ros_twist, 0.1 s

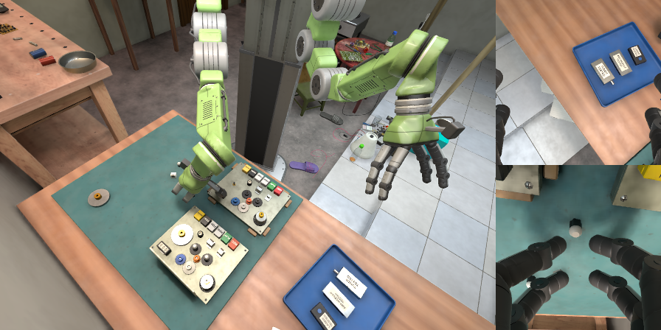R 583 -41 892, -5 -42 -91, 99 -12 0, 19, tips 18 -18 147, 18 17 146, -18 17 147, -18 -17 147. L 509 469 1120, 53 36 -77, 56 -83 0, 126, tips 18 74 147, 18 -74 147, -18 -74 147, -18 74 147. Base. Camera 886 219 1518, -58 -16 -80, -35 93 8

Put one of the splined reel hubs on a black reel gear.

right_twist: {linear: {x: -0.006, y: 0.003, z: -0.046}, angular: {x: 0.00, y: 0.00, z: 0.00}}
right_gripper: {position: 0.019}
right_thumb: {thumb_x: 0.000, thumb_y: 0.000, thumb_z: 0.000}
right_index: {index_x: 0.000, index_y: 0.000, index_z: 0.000}
right_middle: {middle_x: 0.000, middle_y: 0.000, middle_z: 0.000}
right_ring: {ring_x: 0.000, ring_y: 0.000, ring_z: 0.000}
left_twist: {linear: {x: 0.000, y: 0.000, z: 0.000}, angular: {x: 0.00, y: 0.00, z: 0.00}}
left_gripper: {position: 0.126}
left_thumb: {thumb_x: 0.000, thumb_y: 0.000, thumb_z: 0.000}
left_index: {index_x: 0.000, index_y: 0.000, index_z: 0.000}
left_middle: {middle_x: 0.000, middle_y: 0.000, middle_z: 0.000}
left_ring: {ring_x: 0.000, ring_y: 0.000, ring_z: 0.000}
cmd_vel: {linear: {x: 0.000, y: 0.000}, angular: {z: 0.00}}
